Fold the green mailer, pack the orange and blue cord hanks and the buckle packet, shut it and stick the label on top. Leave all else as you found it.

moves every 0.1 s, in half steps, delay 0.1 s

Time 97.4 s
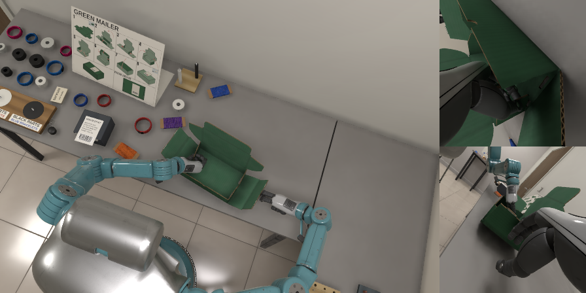C569 R565831314466591523424459551043t516519624i521576625m504577625e567781236 L494840364509566574406482528000t515459624i522447619m504447616e399816342

R442494536506500511500
R442492536508500511500
R446492535509500513500
R449490532509500515500m500501501
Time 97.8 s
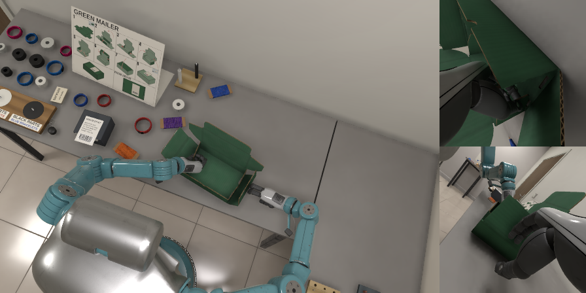C569 R553830322459587528428450548050t515514624i521579625m504579625e565785237 L494840364509566574406482528000t515459624i522447619m504447616e399816342

R456490527512500518500
R463488521514502520500i500501501m500500501
R460488524511504514500m500499500
R455488529506504509500i500501501
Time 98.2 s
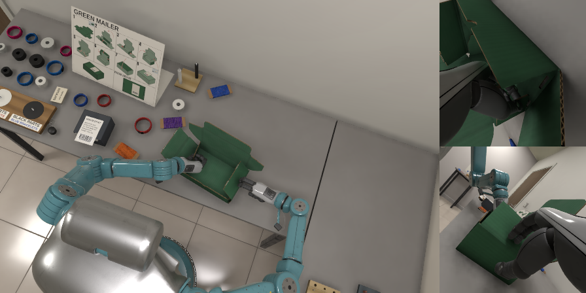C569 R544828328449579535435438544050t515514624i521578625m504580626e563790239 L494840364509566574406482528000t515459624i522447619m504447616e399816342

R459490532500500500500i500502500
R469496529495496493500
R485498515
R495500505m500501500
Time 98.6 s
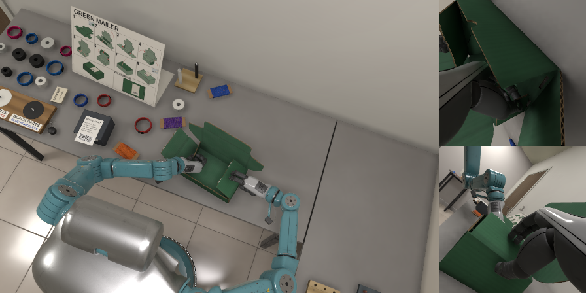C569 R536826334448578535436437544050t515514624i521580626m504578625e561791242 L494840364509566574406482528000t515459624i522447619m504447616e399816342

R500502500500500498500i500499500
Rm500502500
hold
R498502500497500496500
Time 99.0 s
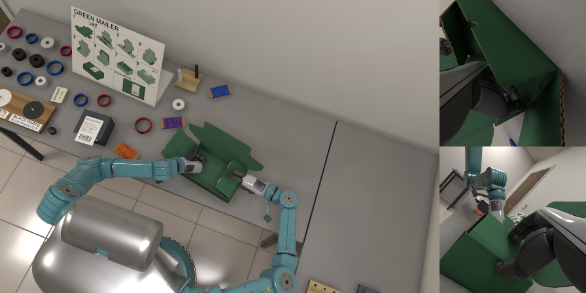C569 R535825335449579535435438544050t515514624i521580626m504579625e561791243 L494840364509566574406482528000t515459624i522447619m504447616e399816342

R496506503494500491500
R495508505491500487500
R495510505489500484500
R495512505488500482500
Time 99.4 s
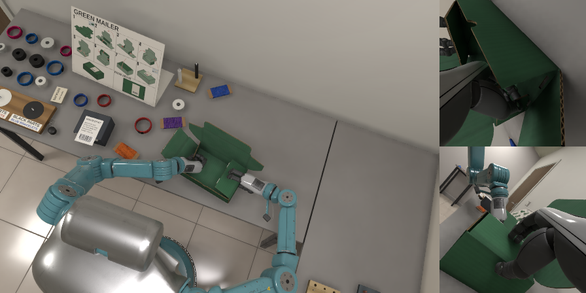C569 R535826335453582532432443546051t515514624i521579626m504580625e562789243 L494840364509566574406482528000t515459624i522447619m504447616e399816342

R495510505488500482500
R493508505488500482500
R493508505488500482500m500499501
R494508503488500482500
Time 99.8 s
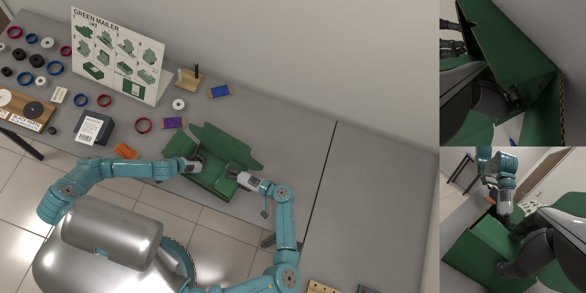C569 R534829336464590524425457550051t515514624i521579626m504580625e563786245 L494840364509566574406482528000t515459624i522447619m504447616e399816342

R494508503488500482500
R494508503488500482500t499501501
R494508503487500484500
R496510503487500484500
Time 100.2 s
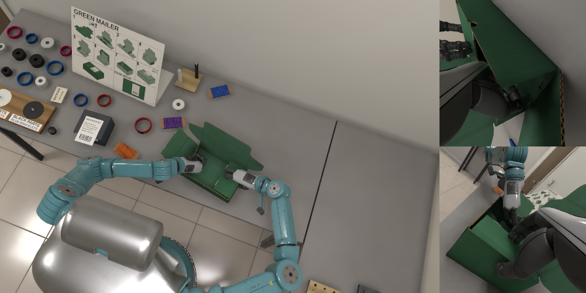C569 R533830336477596517420471553051t515513624i521579626m504579626e564782248 L494840364509566574406482528000t515459624i522447619m504447616e399816342

R496510503488500482500
R496510503488500482500
R496510503488500482500t500501499
R496510503488498482500t501502499m500500499
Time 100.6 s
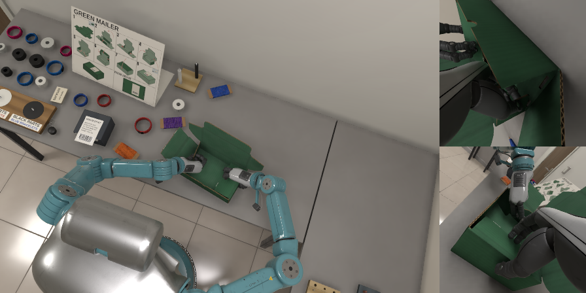C569 R533832336489599508418486555051t514514625i521579626m504579626e564778252 L494840364509566574406482528000t515459624i522447619m504447616e399816342

R496508503489498484500e496478521
R498506500492500489500
R500504500
hold
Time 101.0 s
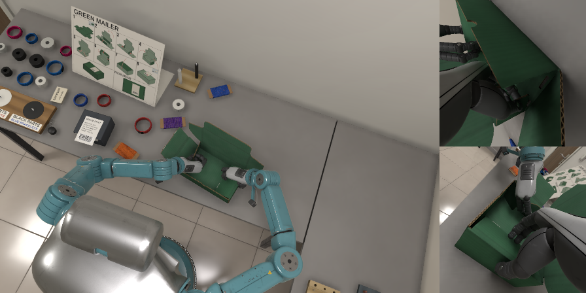C569 R533834336500600500417500556050t515515624i521579626m504579625e563774256 L494840364509566574406482528000t515459624i522447619m504447616e399816342

Rm500500501
hold
Ri500497500m500501501
R500506500t500500501i500495500
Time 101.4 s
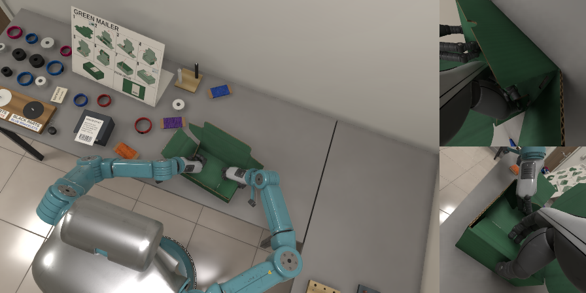C569 R533834336500600500417500556050t515515624i521579626m504579625e563774256 L494840364509566574406482528000t515459624i522447619m504447616e399816342

R500512498i500495500
R500516498t500501500i500499500m500499500
R502516498t501508499i500497500m500497500
R504518497i500497499m500497499
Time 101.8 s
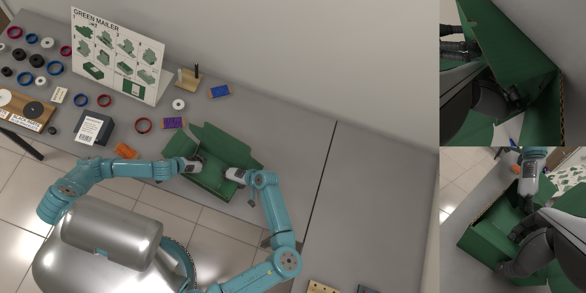C569 R533836336500600500417500556048t515515625i521576626m504580625e563776256 L494840364509566574406482528000t515459624i522447619m504447616e399816342

R506520497t500507499i500496499m500497499
R506520497t500506499i500496499m500497499
R506518497m500498500
R506518497t500505499i500497500m500498500
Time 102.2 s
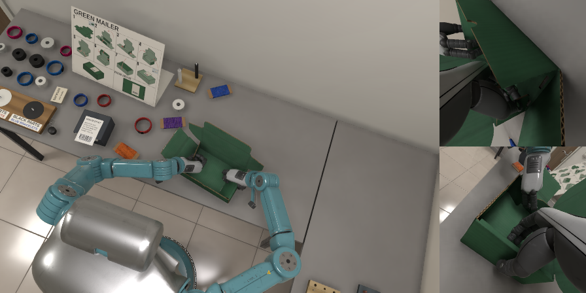C569 R534839335500600500417500556040t515520624i521572625m504576625e563777256 L494840364509566574406482528000t515459624i522447619m504447616e399816342

R507518495t500506500i500496500m500498500
R507516495t500506500i500495500m500497500
R507514496t500506500i500494500m500497500
R506510497t500506499i500493499m500496500
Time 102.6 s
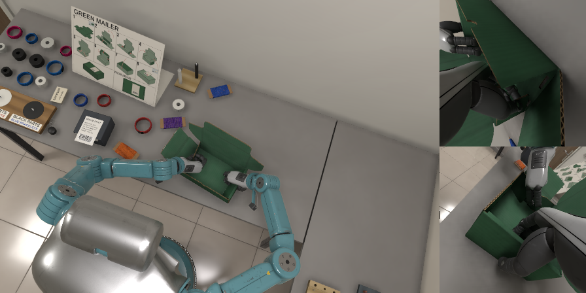C569 R535842335500600500417500555032t515525624i521569625m504574625e563779255 L494840364509566574406482528000t515459624i522447619m504447616e399816342

R506508497t500507499i500492499m500496500
R507508496t500508498i500491498m500496499
R509510494t500510498i500490498m500496499
Ri499489497m500496499
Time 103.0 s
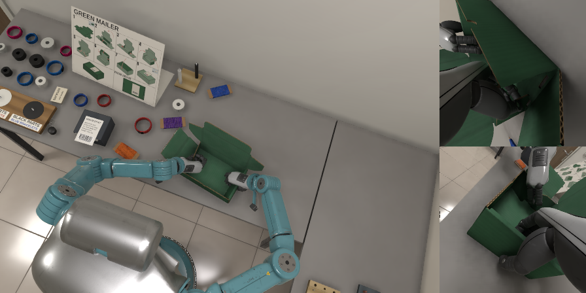C569 R536843334499600500417499556026t515528624i521568625m504570625e562779255 L494840364509566574406482528000t515459624i522447619m504447616e399816342

R507508495t501510497i499488497m500495499
Rt501511497i499488497
R507506496t501512497i500487497
Rm500495499
